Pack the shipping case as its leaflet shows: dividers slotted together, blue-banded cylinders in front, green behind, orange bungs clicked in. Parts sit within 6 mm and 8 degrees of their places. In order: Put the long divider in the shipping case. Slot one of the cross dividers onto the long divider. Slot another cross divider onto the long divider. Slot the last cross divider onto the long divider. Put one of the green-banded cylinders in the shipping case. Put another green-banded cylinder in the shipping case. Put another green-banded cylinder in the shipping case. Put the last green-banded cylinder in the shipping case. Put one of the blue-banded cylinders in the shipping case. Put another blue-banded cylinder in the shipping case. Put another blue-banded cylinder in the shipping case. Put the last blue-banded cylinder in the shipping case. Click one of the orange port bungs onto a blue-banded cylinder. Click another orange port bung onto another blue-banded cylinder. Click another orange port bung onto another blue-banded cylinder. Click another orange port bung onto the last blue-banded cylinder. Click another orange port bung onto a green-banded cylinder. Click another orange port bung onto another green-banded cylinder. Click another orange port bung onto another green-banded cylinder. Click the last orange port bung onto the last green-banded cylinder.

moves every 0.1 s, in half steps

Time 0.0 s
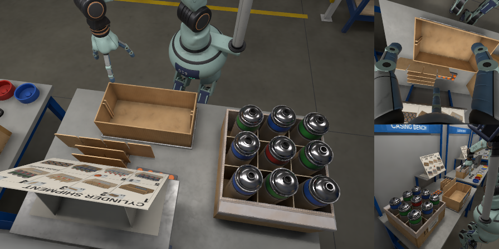C562 R426672410500600500590500457142t500418647i571541647m429541647e490581460

hold
R500494500
R498478499e500480500
R499460497e500460500
R498448495499500502500e499448502
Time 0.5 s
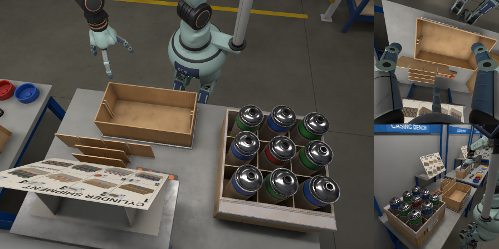C562 R426666410500600499590500457142t500418647i571541647m429541647e491576461

R498450495e499450502
R498454499e497450501
R499462502e496450500
R501474503e494454499
R501488503501500498500e493464496
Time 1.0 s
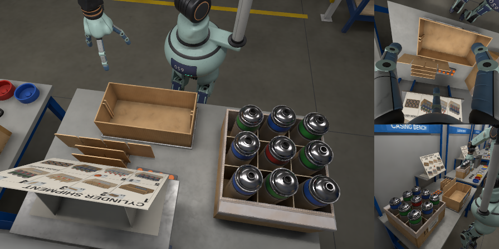C562 R426655410499600499590500457142t500418647i571541647m429541647e490563461

R503500504
R503504504
hold
hold
R499496497500502500500t500501500i499500500m501500500
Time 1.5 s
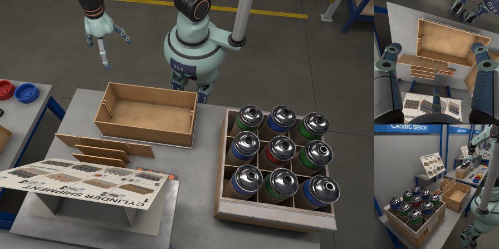C562 R426656411500600499590500457142t500418647i571541647m429541647e489561461

R497500492500512500500t500512500i490494500m510494500
R498500490500526500500
R498498486500542500500t500511500i491495500m509495500
R498498481500556500500t500507499i491495499m509495499
R496500478500564500500t500506500i491495500m509495500
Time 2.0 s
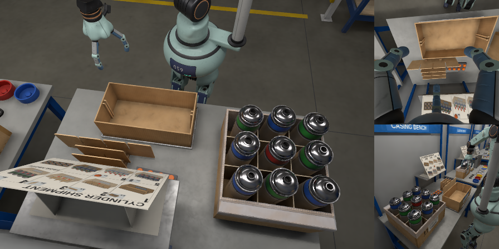C562 R426655407500600500569500427116t500433647i557533647m443533647e488562459

R494500477500568500500t500505500i491495500m509495500
R497500476500568500500t500506500i490494500m510494500
R498500477500566500500t500507500i490494500m510494500
R497500479500564500500t500508500i490494500m510494500
R497498480500560500500t500508500i490494500m510494500
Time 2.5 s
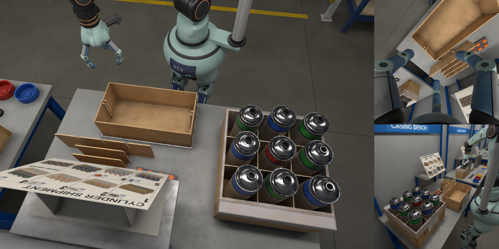C562 R425656400500600500513500401088t500443647i543525647m457525647e485563455

R497498485500546500500t500508500i490494500m510494500
R498500490500532500500t500508500i490494500m510494500
R498500495500516500500t500508500i489494500m511494500
Rt500511500i489494500m511494500
Rt500512500i489494500m511494500
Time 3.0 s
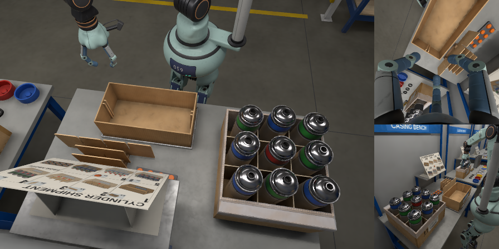C562 R424656398500600501493501400056t500457647i528516647m472516647e484564454

Rt500512500i489494500m511494500
Rt500512500i490494500m510494500
Rt500513500i495497500m505497500
Rt500513500i496498500m504498500 B499496504
Rt500504500i497498499m503498499 B497490511
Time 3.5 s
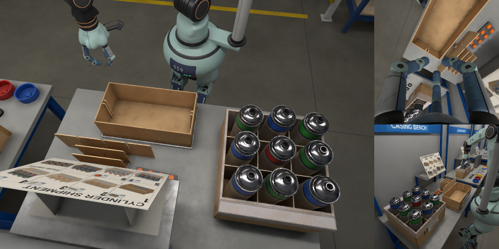C562 R424656398500600501494501400027t500476647i518510647m482510647e483564454

Rt500506497i489494495m511494495 B495483519
Rt500504500i499499500m501499500 B493477526
Rt500507498i494496497m506496497 B491472530
Rt500510497i491494495m509494495 B490468534
Rt500500501i504502501m496502501 B490466537
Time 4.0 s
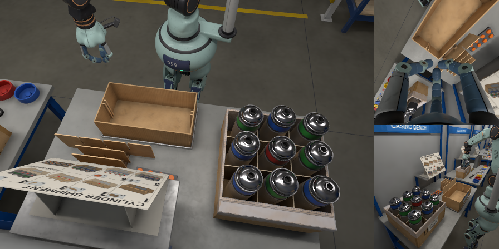C562 R422655400500600501505501400006t500485644i508504643m492504643e475564461

B491465538
B491467537
R501500498i504503502m496503502 B491469535
B492472531
B493476526
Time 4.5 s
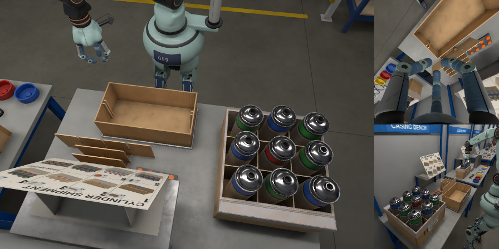C562 R418655401500600500518501402022t500481647i516509647m484509647e463564469

B494482520
B496488513
hold
hold
hold
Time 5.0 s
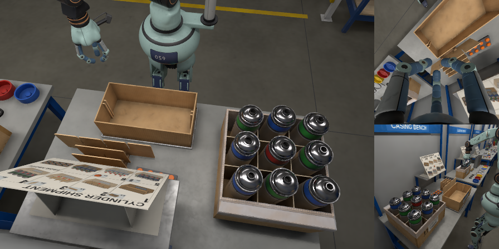C562 R417655401500600500521501402022t500481647i516510647m484510647e459564471

hold
hold
R495514488500502500500
R491534473500506500500
R484558456500508500500
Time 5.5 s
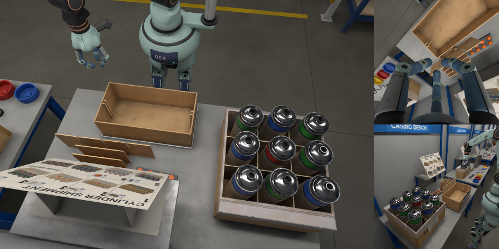C562 R416660398500600501518501402022t500481647i516510647m484510647e457565468

R476574445500512500500
R475586438498514499500
R475592434497514501500
R475594431497514501500
R475596431499514502500
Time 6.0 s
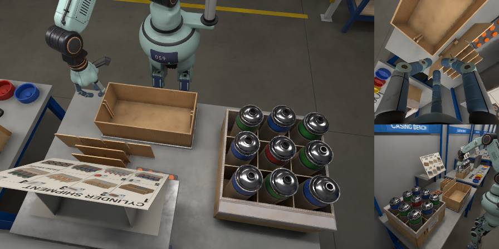C562 R409684380500600501506501400022t500481647i516510647m484510647e447577448

R474594433497514501500
R473596430497514501500
R473594430497514501500
R474594433497514501500
R476588436497514501500
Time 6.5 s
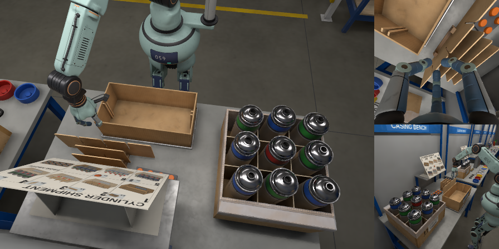C562 R402710362501600501492501400022t500481647i516510647m484510647e438600428

R479578444497512501500
R484560456497510501500
R489542470497506501500
R495520484
hold
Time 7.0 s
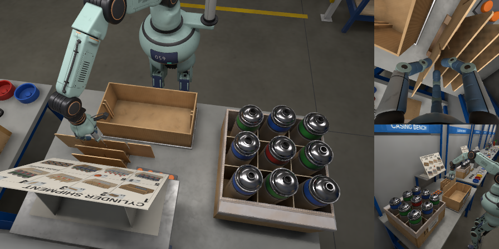C562 R399722353500600500486500401022t500481647i516510647m484510647e434616420

hold
hold
hold
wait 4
R500502500
hold
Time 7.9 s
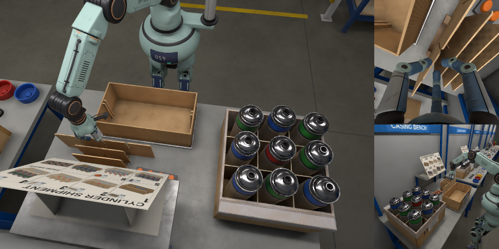C562 R399722353500600500486500401022t500481647i516510647m484510647e434616420

hold
hold
R498516499502502501500
R498532499
R498538499500502500500
R497536501
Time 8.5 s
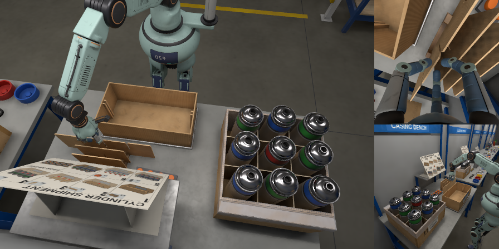C562 R398726353500600500485500401022t500481647i516510647m484510647e433620419

R499532502
R500528500
R500516500
R500506500
hold
hold
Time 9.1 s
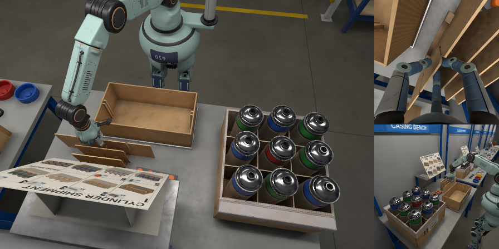C562 R398733353500600500485500401022t500481647i516510647m484510647e432623418

Rt500506500i496497500m504497500
hold
Rt500506500i496497500m504497500
Rt500506500i495497500m505497500
Rt500506500i495498500m505498500
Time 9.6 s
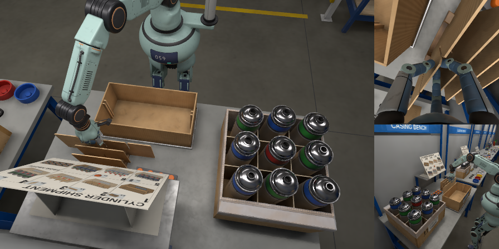C562 R398733353500600500485500401010t500488647i512506647m488507647e432623418

Rt500506500i495498500m505498500
Rt500500499i499500499m505497499
Rm506496499
Rt500502499i499498499m504496499
Rt500513495i488492494m511492493
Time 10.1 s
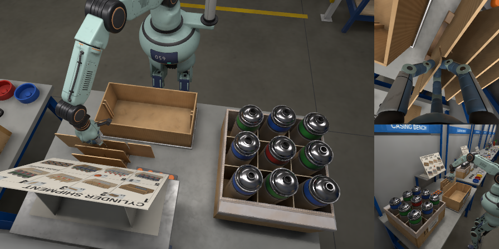C562 R398733353500600500485500401005t500488648i509506646m494505648e432623418

Rt500522489i478487485m520487484
R500490500t500527483i472483477m527483475
R500470500i475483479
R502454501t500525484i475483478m525483477
R502448501
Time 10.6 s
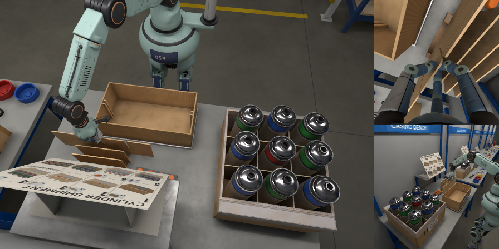C562 R398726353500600500485500401000t500491647i506505645m495505646e433620419

R508440506
R520432519
R534418531
R541406539501500498500
R549402545
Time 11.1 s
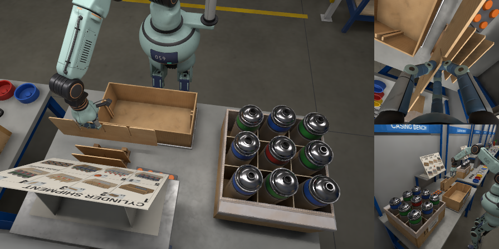C562 R406704361500600499485499401000t500491647i506505645m496505646e439601427

R557408551502500496500
R568428561
R580454572
R587476580502500496500
R591490582
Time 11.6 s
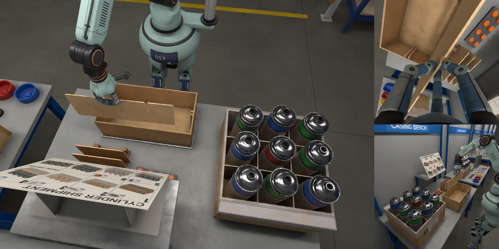C562 R424691377501600499485499401000t500491647i506505645m496505646e451579443

R586498578
R582500573501500498500
R569500562
R551500546502502496500
R528502528
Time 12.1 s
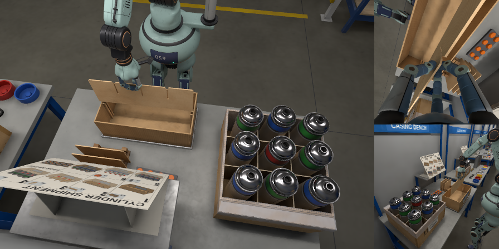C562 R445690396503600499484500401000t500491647i506505645m496505646e461569456

R511500510501500498500
R502500501
hold
hold
R500500500
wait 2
R496510503502502496500
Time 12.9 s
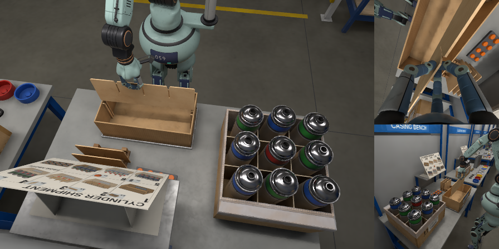C562 R445691397503600500484500401000t500491647i506505645m496505646e461569457

R495522506504502493500
R495522504505502496500
R497516501
R500514500
R499512502
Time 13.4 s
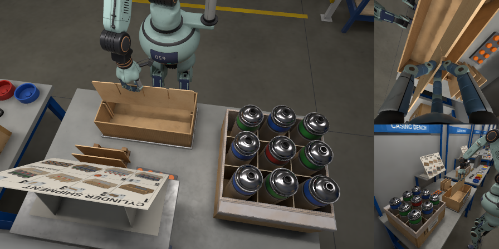C562 R444696397506600502483503402000t500491647i506505645m496505646e459571453

R496510500
R493508501
R493508501
R497510501
R500512500
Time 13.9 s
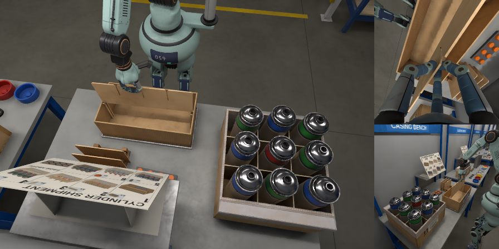C562 R443698398506600502483503402000t500491647i506505645m496505646e458572452

R503514499501500503500
R504516500
R504518500
R503524499499500502500
R503528499501500503500
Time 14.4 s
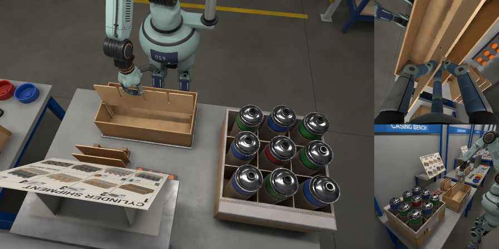C562 R444703398504600502483503402000t500491647i506505645m496505646e458574449

R503530499
R503528499
R502518501
hold
hold
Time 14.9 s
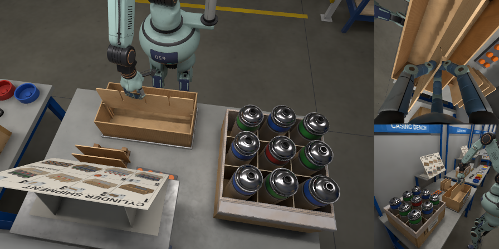C562 R444709398504600503483504402000t500491647i506505645m496505646e458576445

hold
R500518500499500502500
R500538500
R500554500
R500562500
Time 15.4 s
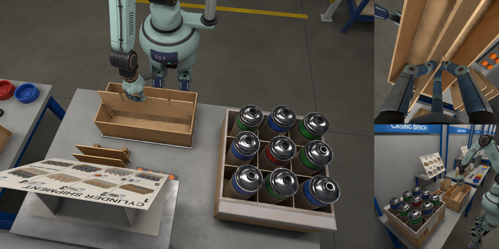C562 R444716398503600503483503402000t500491647i506505645m496505646e456580440

R500566500
R501564498
R500554500
R500540500
R500530500
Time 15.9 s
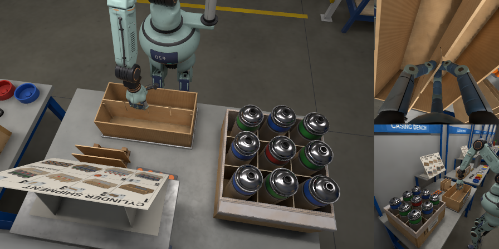C562 R444731397503600503482503402000t500491647i506505645m496505646e454590430

R500522500
R500512500
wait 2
R500502500t500519489i480487485m519487484
Rt500507497i493495496m507495496
R500504500t500499500i501500500m499500500
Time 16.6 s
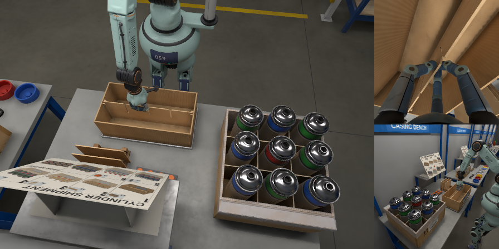C562 R444734397503600503483503402000t500491647i506505645m495506646e453592428

R499500502t500497500i503501500m498501500
R499480502t500495500i504502500m496502500
R496456498t500490499i507503500m491504500
R487442486t500491499i507503501m491503500
R472440472t500495499i506502501
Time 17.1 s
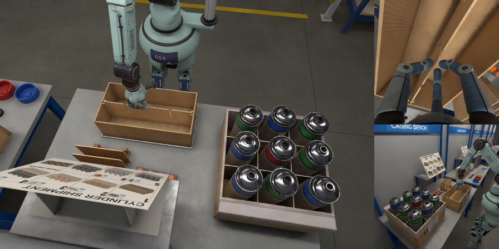C562 R443727396503600502483503402017t500481647i512508646m488509646e454587433

R444462447
R422488424499500502500t500501500
R411500414t500501500m499500500
R411500414499498502500i501500500
R410500416498498504500
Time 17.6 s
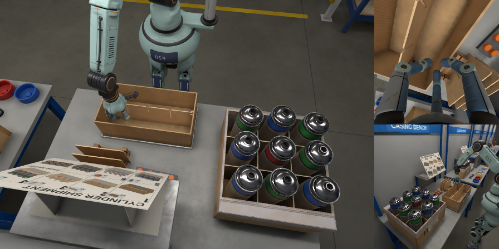C562 R423722377502600502483503401022t500480646i516509647m484510646e445595429

R412500417
R411500414496498503500
R413500415
R417500420
R426500429496500503500
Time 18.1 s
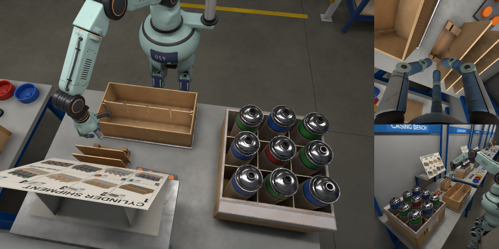C562 R399721354501600501485502401022t500481646i516509647m484510646e434616420

R442500446
R461500462
R481500479499498502500
hold
hold
